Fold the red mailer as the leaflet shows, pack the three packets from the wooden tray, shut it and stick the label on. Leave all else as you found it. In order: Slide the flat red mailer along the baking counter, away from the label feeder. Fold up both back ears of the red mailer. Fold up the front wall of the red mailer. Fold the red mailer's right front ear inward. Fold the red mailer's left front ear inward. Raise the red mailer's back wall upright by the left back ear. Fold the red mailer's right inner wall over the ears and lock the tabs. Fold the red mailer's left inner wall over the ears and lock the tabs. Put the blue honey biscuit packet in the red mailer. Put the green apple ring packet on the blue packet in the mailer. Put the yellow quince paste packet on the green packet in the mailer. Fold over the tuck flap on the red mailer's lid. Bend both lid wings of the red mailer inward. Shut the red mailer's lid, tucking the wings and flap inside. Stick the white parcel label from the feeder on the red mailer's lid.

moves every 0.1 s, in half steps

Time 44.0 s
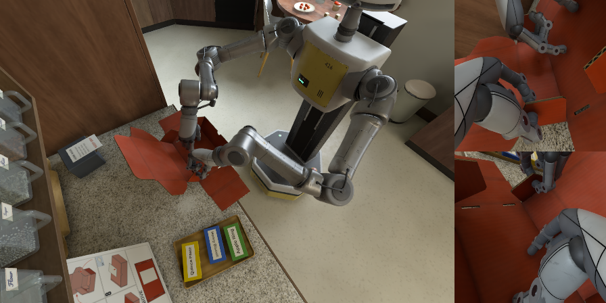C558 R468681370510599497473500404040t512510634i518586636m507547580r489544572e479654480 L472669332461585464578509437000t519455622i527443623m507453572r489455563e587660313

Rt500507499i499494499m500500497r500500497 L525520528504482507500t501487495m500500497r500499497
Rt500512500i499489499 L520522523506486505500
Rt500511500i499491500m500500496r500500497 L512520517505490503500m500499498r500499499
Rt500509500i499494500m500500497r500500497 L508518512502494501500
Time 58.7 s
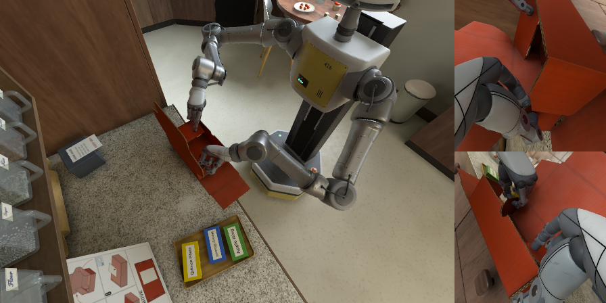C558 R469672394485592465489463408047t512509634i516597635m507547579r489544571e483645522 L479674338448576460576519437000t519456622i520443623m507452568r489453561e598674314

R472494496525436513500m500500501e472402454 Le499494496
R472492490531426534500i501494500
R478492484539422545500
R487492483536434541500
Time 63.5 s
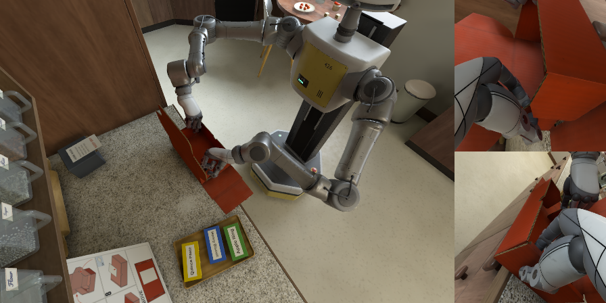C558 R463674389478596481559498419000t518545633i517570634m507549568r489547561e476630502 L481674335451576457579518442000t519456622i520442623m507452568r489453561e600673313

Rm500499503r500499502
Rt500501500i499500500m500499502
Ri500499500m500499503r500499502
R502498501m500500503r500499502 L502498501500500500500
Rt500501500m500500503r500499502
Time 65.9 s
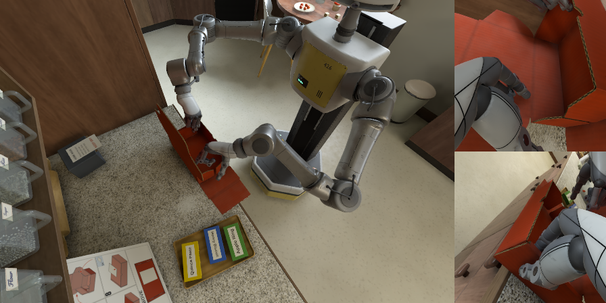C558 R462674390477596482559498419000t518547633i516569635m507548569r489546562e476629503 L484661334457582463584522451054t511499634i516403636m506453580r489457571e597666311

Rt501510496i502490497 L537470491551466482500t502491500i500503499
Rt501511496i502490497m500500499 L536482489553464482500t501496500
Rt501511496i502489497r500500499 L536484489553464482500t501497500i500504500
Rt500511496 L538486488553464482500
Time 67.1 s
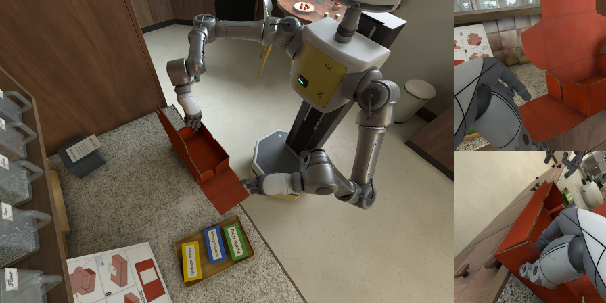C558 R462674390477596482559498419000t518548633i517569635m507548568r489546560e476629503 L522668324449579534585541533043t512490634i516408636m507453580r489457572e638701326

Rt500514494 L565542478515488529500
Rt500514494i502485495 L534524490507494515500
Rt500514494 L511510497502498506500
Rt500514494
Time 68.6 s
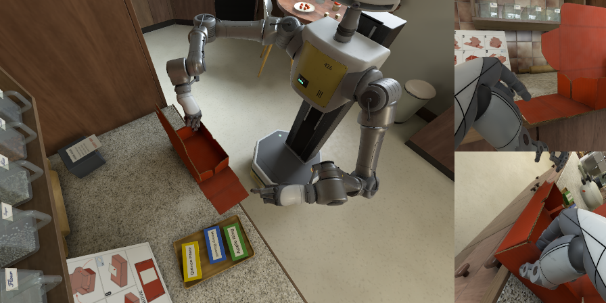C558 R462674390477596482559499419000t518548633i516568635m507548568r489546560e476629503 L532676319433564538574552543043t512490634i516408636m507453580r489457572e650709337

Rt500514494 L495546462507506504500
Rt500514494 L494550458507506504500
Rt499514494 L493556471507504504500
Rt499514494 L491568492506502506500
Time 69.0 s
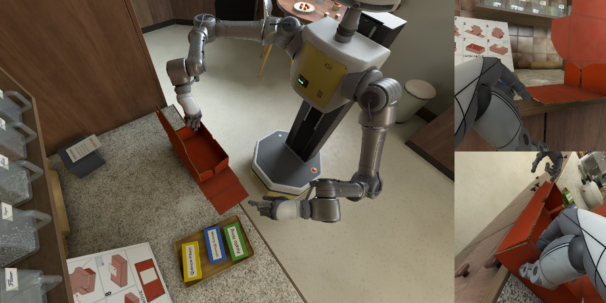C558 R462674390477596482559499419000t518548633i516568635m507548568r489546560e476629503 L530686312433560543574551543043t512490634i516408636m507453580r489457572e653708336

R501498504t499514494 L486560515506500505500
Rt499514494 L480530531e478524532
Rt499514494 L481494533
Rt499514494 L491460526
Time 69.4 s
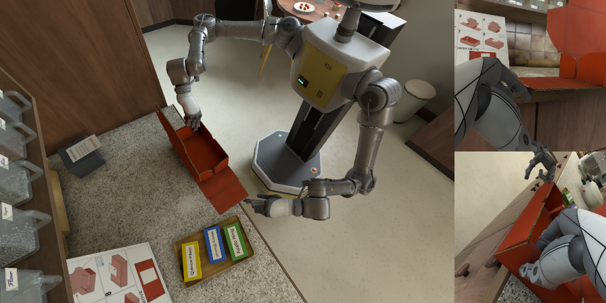C558 R462674391477596482559499419000t518548633i516568635m507548568r489546560e476629503 L526693317432558545573552544043t512490634i516408636m507453580r489457572e651712342

Rt499514494 L498438520
Rt499514494 L495426518498500499500
Rt499515494 L484416530495498497500
Rt499515494 L472406546491496498500
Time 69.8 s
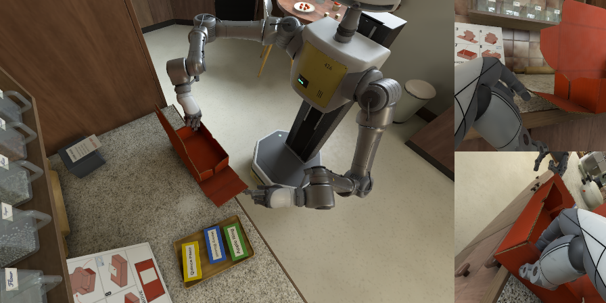C558 R462674391477596482559499419000t518547633i517568635m507548568r489546560e476629503 L524676322432560543573552544043t512490634i516408636m507453580r489457572e645711339

Rt499515494 L460404556485506492500e414472459
Rt499515494 L448410557476528484500i501501500e408428409
Rt499515494 L439422560464548471500e401378373
Rt499515494 L435438561452558460500e386344372
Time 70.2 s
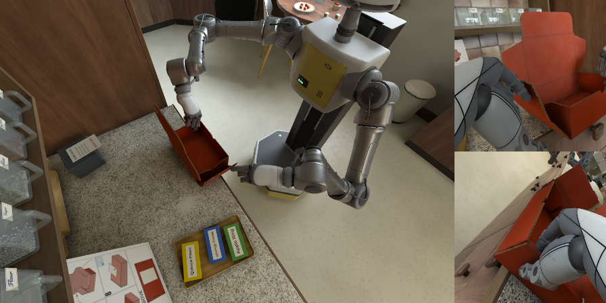C558 R462674390477596482559499419000t518547633i517568635m507548568r489546560e476629503 L513660334452577542587546516043t512490634i516409635m507453580r489457572e627698323

Rt499515494 L443454555449556461500e383344404
Rt499515494 L456474542453548468500e402376444
Rt499515494 L466486533456542478500i500499500
Rt499515494 L469490528459538481500
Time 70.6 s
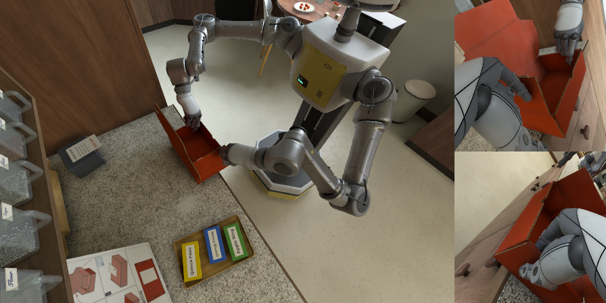C558 R462674391477596482559499419000t518547633i517568635m507548568r489546560e476629503 L505657341482596523593524473042t512490634i516410635m507453580r489457572e607671309

Rt499515494 L465500529451544483500
Rt499515494 L456516534440558487500i500498500
Rt499516494 L461536529443560498500i500497500
Rt499516494 L473556514463552515500i500495500
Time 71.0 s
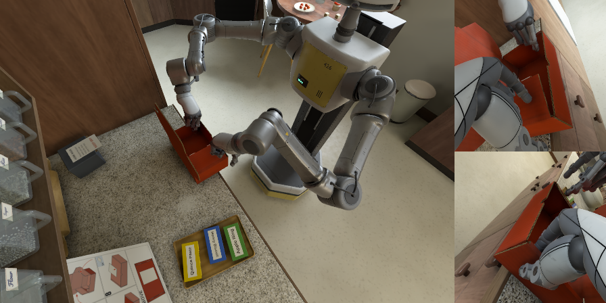C558 R462674391477596482559499419000t518547634i517568635m507548568r489546560e476629503 L498660345492599492579502438041t512490634i516412635m507453580r489457572e591656309

Rt499515494 L487562500479542519500
Rt499515494 L497556489483534512500i500496500
Rt499515494 L498536488485522505500i500498500
Rt499515494 L498516494492510502500
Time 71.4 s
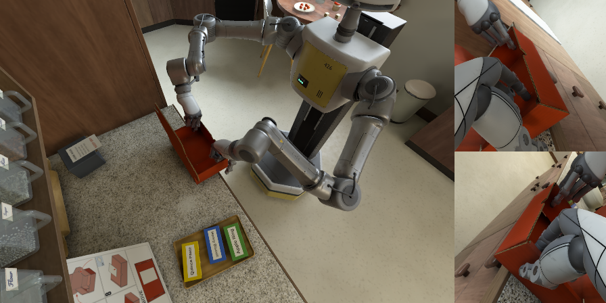C558 R462674391477596482559499419000t518548634i517568635m507548568r489546560e476629503 L495671344480596482560498420043t512490634i516408635m507453580r489457572e593660310

Rt498515494 Li500498500
Rt498515494
Rt498515494 Li500499500
Rt498515494 Lt502487500i507499500
Rt498515494 Lt504476501
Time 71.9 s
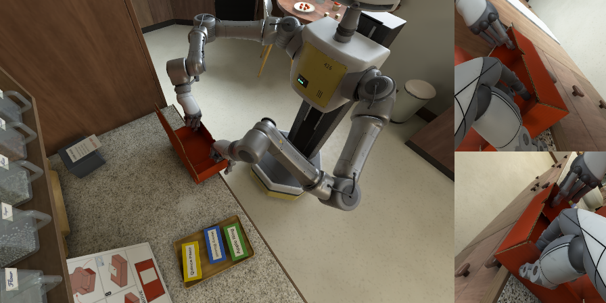C558 R462674391477596482559499419000t518548634i517568635m507548568r489546560e476629503 L494671344479596482559498420041t512487634i518407635m507453580r489457572e593660310

Rt498515494 Lt504477500i506512500
Rt498515494 Lt503482499i506508502
Rt498515494i503486496 Lt502491500i504517499
Rt498514494 L504500499i503517498
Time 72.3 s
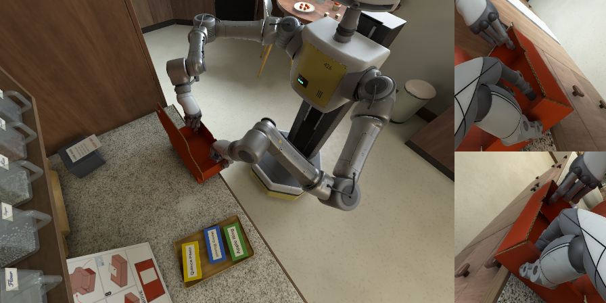C558 R462674391477596482559498419000t518548633i517569635m507548568r489546560e476629503 L494671344479596482560498420012t517462634i526415636m507453580r489457572e593660310

Rt498514494 Li502517497
Rt498513495i502484495 Lt501497499i501516497
Rt498513495 Lt501494497i499516496
Rt498513495 Lt501494497i498514496
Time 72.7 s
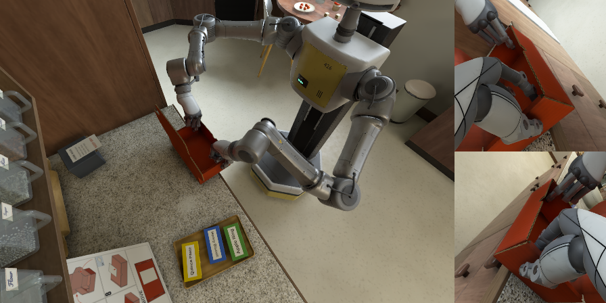C558 R462673390477596482559498419000t518549633i517569635m507548568r489546560e476629503 L494672344479596482560497420006t517461634i530425635m507453580r489457572e593660310

Rt498513494 Lt502491497
Rt498513494 Lt502489496
Rt498513494 Lt502489496
Rt498514494
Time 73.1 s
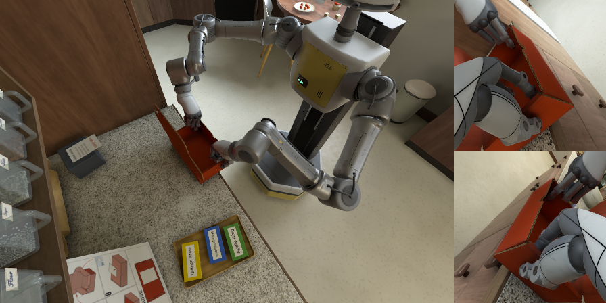C558 R462673391477596482559498419000t518548633i517569635m507548568r489546560e476629503 L495672343479596482560498420002t517458633i530427634m507453580r489457572e593660310

Rt498514494
Rt498514494 L504496501
Rt498514494
Rt498514494
Rt498514494 L502498499
Rt498514494
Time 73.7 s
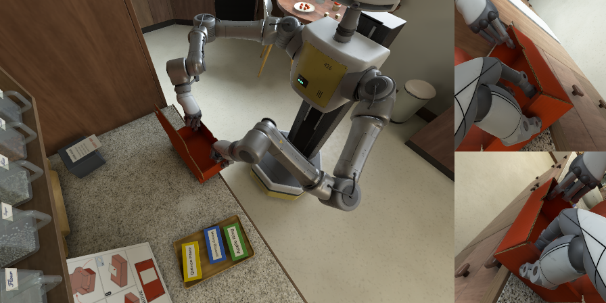C558 R462674391477596482559498419000t518548633i517569635m507548568r489546560e476629503 L495671343479596482560498420002t517458632i530427634m507453580r489457572e593660310

Rt499518492i503481493 Lt499501500i494508498
R504498501500502500500t501529485i505470487m500500501r500500501 L506500500503504503500t501487495i489509498m500500497r500500497
R507498502500504500500t502533481i505466483 L508502498509506508500t503473487i492522492
R509498503500506500500t502534481i506466483 L509504495514508512500t504468484i497527490m500500496r500500497
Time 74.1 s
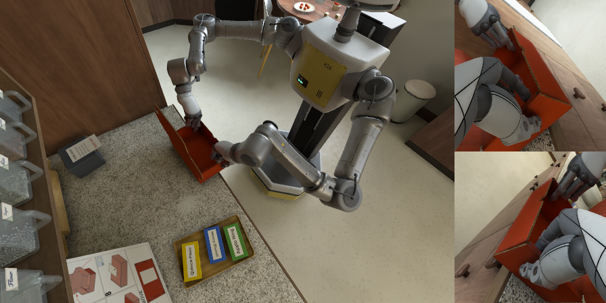C558 R462674391477596482557498418000t518549633i517568635m507548568r489546561e476629504 L495672343476596486558503418000t518456632i521427634m507453577r489457569e595662310

R511498503500508500500t502534481 L511504497517510514500t503469484i501530488m500500497r500500497
R511498503500508500500t502534481m500500499r500500499 L511504497514510512500t502470485m500500497r500500497
R509498502500506500500t502534481 L508504498511508509500t501470485i496530488m500500497r500500497
Rt502534481 L506504500506506505500t501470484i490526489m500500497r500499497
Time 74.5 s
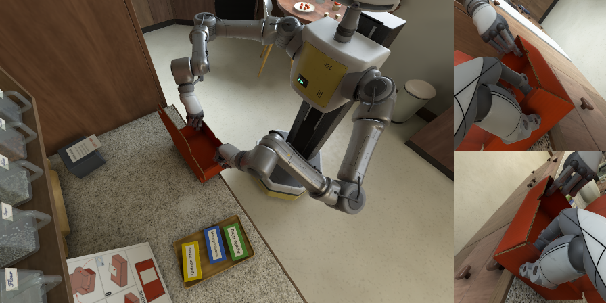C558 R464674391477596483553498415000t518549633i518567635m507548568r489546560e477628505 L496673343467594497553515417000t518452631i526433633m507453573r489456565e600667309

R502498499500502500500t502534481 Lt501471485i492522491m500500497r500499497
Rt502534481 Lt501471485i498525489m500500497r500499497
Rt502534481 Lt500471485i502527488m500500497
Rt502534481 Lt500470484i503528487m500499497r500499498
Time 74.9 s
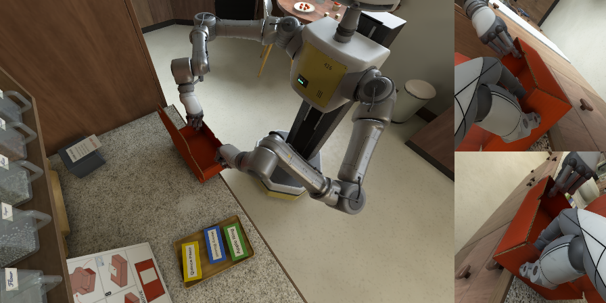C558 R464674391477596483553498415000t518548633i518567635m507548567r489546560e477628505 L497673343467594497552515416000t518453632i518434633m507453569r489455562e601667309

Rt502534481 Lt499469484 B501501500
Rt502534481i505467484 Lt498469484m500499499r500498499 B508505500
R502498499t502534481 Lt498469484i502527487 B519513500
Rt502534481 Lt497470483 B531522500
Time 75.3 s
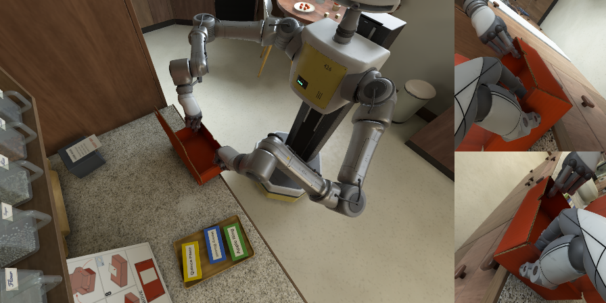C558 R462673387477596483553498415000t518548633i517567634m507548567r489546560e475628501 L494672338467594496552515416000t518452632i520433634m507452568r489453560e599667306

Rt502534480 L498504492t496470483 B540528499
Rt502534480 Lt496470484 B544531499
Rt502534480 Lt495470484 B543530500
Rt502535480 Lt494471484 B537526500
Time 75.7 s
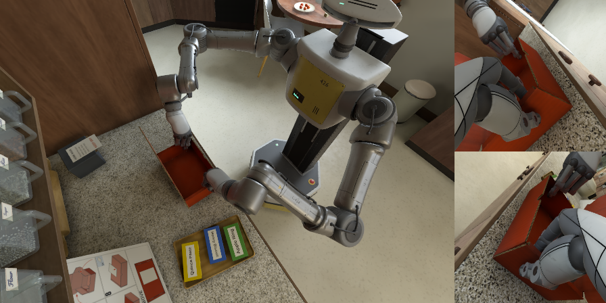C558 R453674365477596484553498415000t518548633i517567634m507548567r489546560e467628482 L486673317467594497552516416000t518452632i520433634m507452568r489453560e591667286

Rt502535480 Lt494470484 B527519500
Rt502535480 Lt493470484 B515511500
Rt502535480 Lt492471484
Rt502535480 Lt492471484
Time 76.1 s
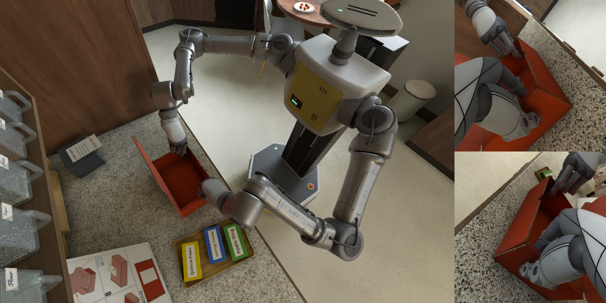C558 R451674359477596484553498415000t518548633i517567634m507548567r489546560e464628474 L484673310467594497551516416000t518452632i520433634m507452568r489453560e587667277

Rt502535480 Lt492470484
Rt502535480 Lt492470483
Rt502535480 Lt492470483
Rt502535480 Lt492470483
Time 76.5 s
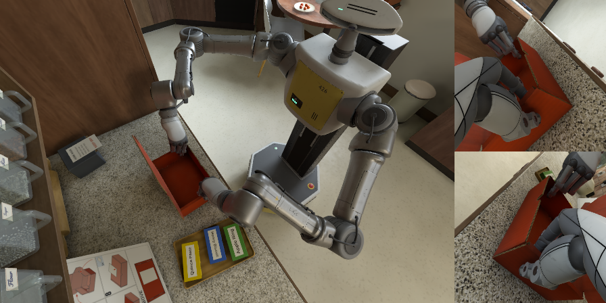C558 R451674360477596484553498415000t518548633i517567634m507548567r489546560e464628474 L483673311467594497552515416000t518452632i520433634m507452568r489453560e587667278

Rt502535480 Lt492470484
Rt502535480 Lt492470484
Rt502535480 Lt492470484
Rt502535480 Lt492470483
Rt502535480 L502500501498498499500t491474486i501524489
Rt502535480 L502506501492492494500t491481491i500516494
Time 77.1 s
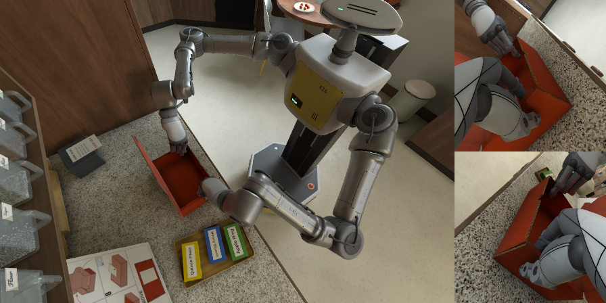C558 R451674360477596483553498415000t518548633i517567634m507548567r489546560e464628474 L484673311468595496552514416000t518453632i518434633m507452568r489453560e587667278

R502498501t502535480 L503514503487486491500t492486494i501511496
Rt502535480 L502522501489488491500t493490496i501507498
Rt502535480 L502530501491492492500t494493498i500504499
Rt502535480 L502534499494496494500t495495499i500502500
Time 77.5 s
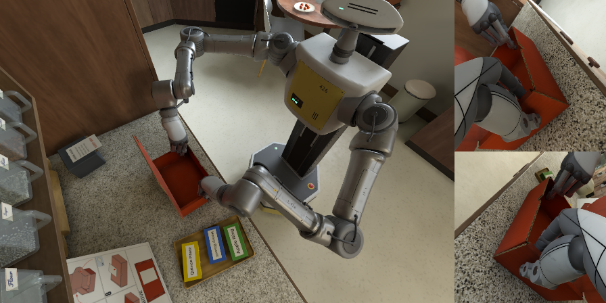C558 R451673360477596483553498415000t518548633i517567634m507548567r489546560e464628474 L484674311472595487558506419000t518453632i518432633m507452567r489453560e586665277

Rt502535480 L502538499494498495500t500495499i499500500
Rt502535480 L502538499t500496499i499499500
Rt502534480 L501532498t500497499
Rt502534480 L502512499498500494500t500497499i500499501m500501503
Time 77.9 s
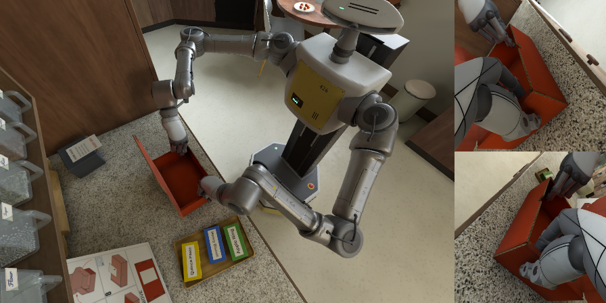C558 R451673360477596483553498415000t518548633i517567634m507548567r489546560e464628473 L484675311474595485559504419000t518454633i517431634m507450566r489453560e585665278

Rt502534480 L502496499496498495500t500497500i500499501r500501501
Rt502534480 L502494499m500501503
Rt502534480 L504494499t500497499m500501503r500501502
Rt502534480 Lt500497499i500501500
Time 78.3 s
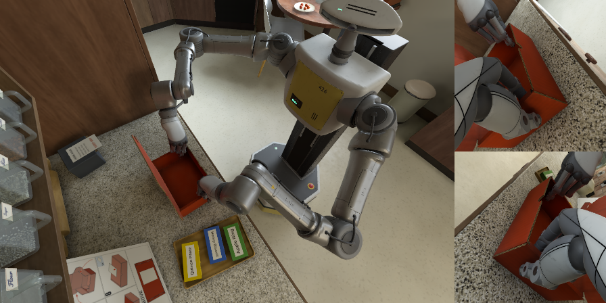C558 R451674360477596484553498415000t518548633i517567634m507548567r489546560e464628474 L484674311476596484560501420000t518453633i517429635m507452569r489454561e584664277

Rt502534480 Lt500497499
Rt502534480 Lt500498500
Rt502534480 Lt500499500i500501500
Rt502534480 L501496502t500501500i500499500
Rt502534481
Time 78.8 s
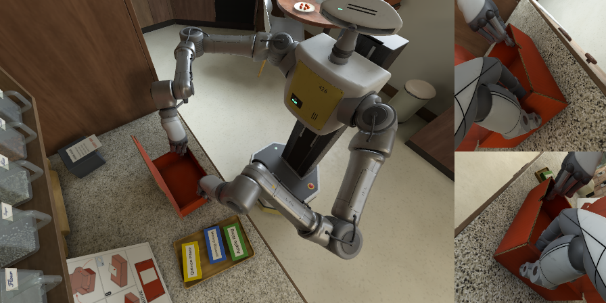C558 R451674360477596483553498415000t518549633i517567634m507548567r489546560e464628474 L484673311476596483560501420000t518454634i517429635m507452570r489454562e584664277

Rt502534480 L502494501t500501500i500498500m500500499
Rt502534480 Lt500501500
Rt502534480 Lt499503500i500496500
Rt501534481 L502496501t498510500i499492500m500501504r500501503
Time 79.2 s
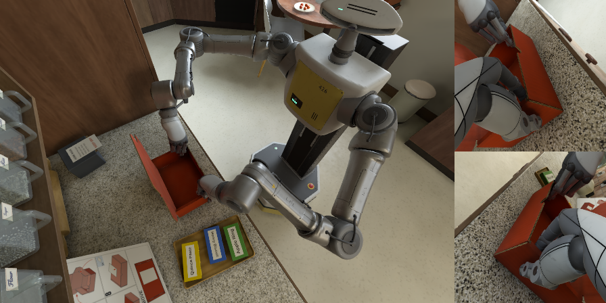C558 R451674360477596483553498415000t518549633i517568634m507548567r489546560e464628474 L484673311476596483560501420000t518456634i517426635m507452569r489454562e584663277

Rt501534481 Lt497518500i499489500m500500506r500501505
Rt501534481 L502494499t496521500i499487500m500500507r500501506
Rt501534481 L502490499t497519500i500488500m500500506r500501505
Rt501534481 L502466499t498515500i500488500m500500504
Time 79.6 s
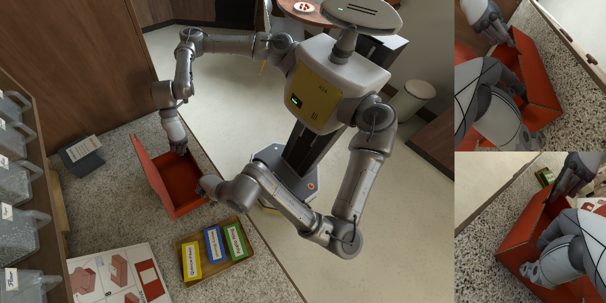C558 R451674360477596483553498415000t518549633i517568634m507548567r489546560e464628474 L484671311476596483560501420033t513481634i516409635m507453578r489456570e584663277

Rt501534481 L503440497502496499500i500493500m500500503r500501502
Rt501534481 L506420486505482496500i500498500
Rt501534481 L511422474510466493500i500501500r500500501
Rt501534481 L513450459514450492500i500502500
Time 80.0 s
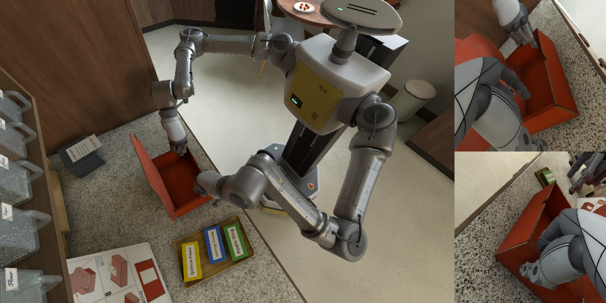C558 R451674360477596483553498415000t518549633i517568634m507548567r489546560e464628474 L485657307482597485573503431042t512487634i516405635m507453580r489457571e582655275

Rt501534481 L516482449518440490500i500503500
Rt501534481 L517500445520436490500
Rt501534481 L517502445518434490500i500503500
Rt501534481 L516504443517434488500i500503500
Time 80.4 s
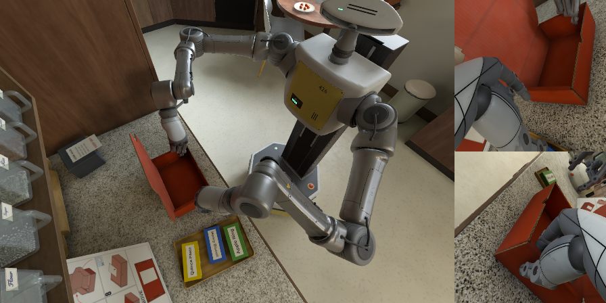C558 R451674360477596483553498415000t518549633i517568634m507548567r489546560e464628474 L488656297493599492594504466041t512487634i516408635m507453580r489457571e586654273

Rt501534481 L514510437516434491500i500503500
Rt501534481 L508532424511436495500
Rt501534481 L504552415505442496500
Rt501534480 L500554425501454498500
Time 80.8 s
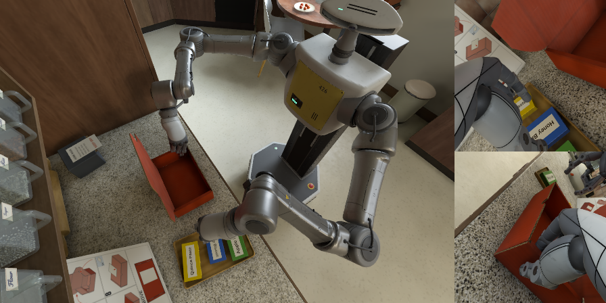C558 R451674360477596483553498415000t518549633i517568634m507548567r489546560e464628474 L490664280500600501599500515039t512487634i516411635m507453580r489457571e591657272

Rt501534480 L498542446500470500500
Rt501534481 L498524473498486501500
Rt501534481
Rt501534481
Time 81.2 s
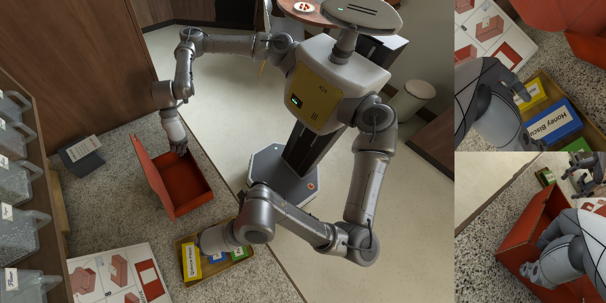C558 R451674360477596483553498415000t518549633i517568635m507548567r489546560e464628474 L490668275500600500597500525039t512487634i516411635m507453580r489457571e592660272

Rt501534481
Rt501534480 L502504501i500503500
Rt501534480 L500528500t501497500i500506500
Rt500534481i506466484 L498552501500498500500t501493500
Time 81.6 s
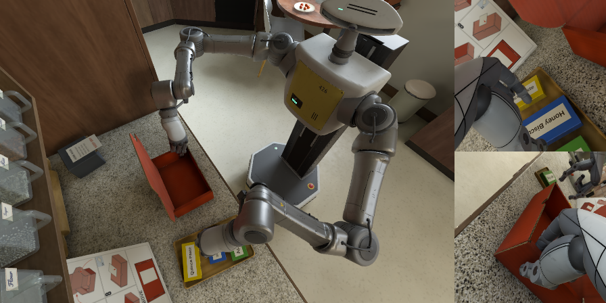C558 R451674360477596483553498415000t518549633i517568635m507548567r489546560e464628474 L490672275500600500597500525035t513486634i516415635m507453580r489457571e593661273

Rt500534481 L498554501t501493500i500505500
Rt500534480i506466483 L501540502t499502500i500502500
Rt500534481 L502520501t499498500i500507500m500500498r500500498
Rt500533481 Lt500501500i500501500m499500500r500500499
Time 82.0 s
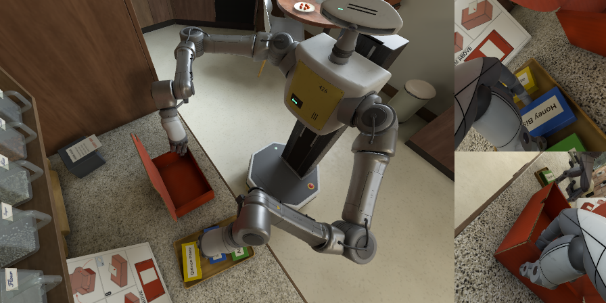C558 R451673360477596483553498415000t518549633i517568635m507548567r489546560e464628474 L489679274500600500597500526032t513484634i516418635m507453579r489457570e594665274

Rt501534481 Lt501494500i501505500m500500499r500500499
Rt501534481 L502502501t501490499i501508499m500500497r500500497
Rt501534481 Lt501489499i501509499
Rt501533481 Lt501487498i501511498m500500497r500500497
Rt501533481 Lt501488498m500500497r500500497
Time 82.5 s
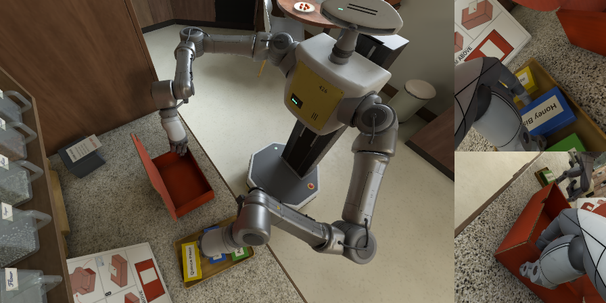C558 R451674360477596483553498415000t518549633i517568635m507548567r489546560e464628474 L489679274500600500597500526030t513482634i517419635m507453576r489457567e594666274

Rt501534481 Lt501488499m500500497r500500497
Rt501534481 L502494501t501489499m500500497r500499497
Rt501533481 L502470501t501488499m500500497r500499497
Rt501533481 L498440507500496500500
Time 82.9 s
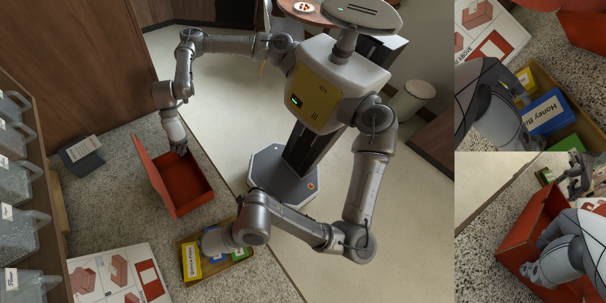C558 R451674360477596483553498415000t518549633i517568635m507548567r489546560e464628474 L489678274500600500597500526030t513482634i517419635m507453572r489456563e594665274

Rt501533481 L490412528498482501500t501488499m500500497r500499498
Rt501534481 L481404554500464500500
Rt501533481 L468418581500452500500
Rt501533481 L456440597500452500500t501488498m500499498r500499499
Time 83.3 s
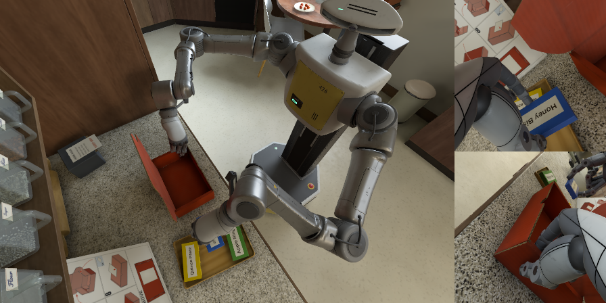C558 R451673360477596483553498415000t518549633i517568635m507548567r489546560e464628474 L485660284500600500589500546030t513482634i517419635m507453569r489455561e581657276

Rt501533481 L445464607498470499500e403462546
Rt501533481 L439482610498492499500e417460544
Rt501533481 L439494610500506500500e425474550
Rt501533481 L439500608500510500500e428490559
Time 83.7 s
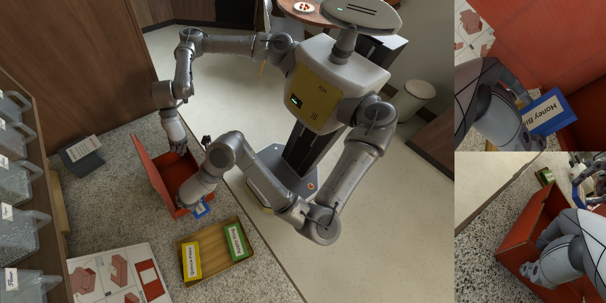C558 R451674360477596483553498415000t518549633i517568635m507548567r489546560e464628474 L474656303500600499582500557030t513482634i517419635m507452567r489454560e563650286

Rt501533481 L438508606500512500500e433494562
Rt501533481 L442526599501512502500e445504559
Rt501533481 L458562569e473530542
Rt501533481 L476594537501504502500
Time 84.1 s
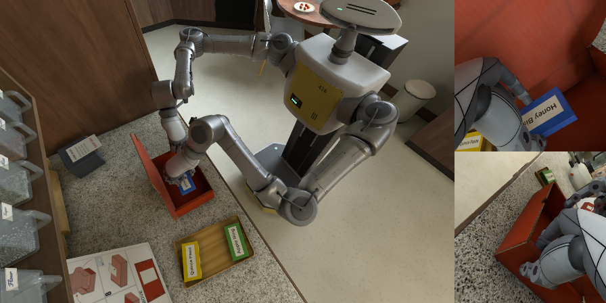C558 R451674360477596483553498415000t518549633i517568635m507548567r489546560e464628474 L460662326501600499587500550030t513482634i517419635m507452567r489454560e551651297

Rt501533481 L489592514
Rt501533481 L497572505
Rt501533481 L501548502
Rt501533481 L502532501
